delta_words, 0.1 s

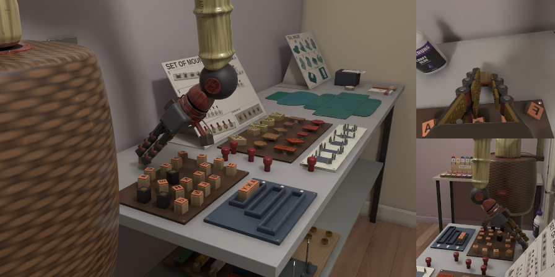R -144 356 948, -60 72 33, 54 6 84, 19. Camera 395, 0 32 95, 100 -1 0

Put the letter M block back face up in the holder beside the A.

R left 1 up 6 away 3 tipnear 11 cw 13 tipleft 1 close 7
